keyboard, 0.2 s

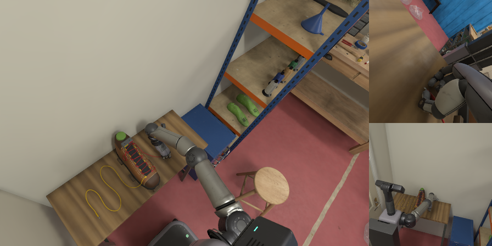R 60 1044 419, 0 100 1, 72 0 -69, 4, tips 15 27 91, 15 51 91, 5 36 61, -8 34 55. Base. Camera 1043, 14 84 52, 99 -17 0

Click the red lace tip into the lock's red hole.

> a1 r1 s1
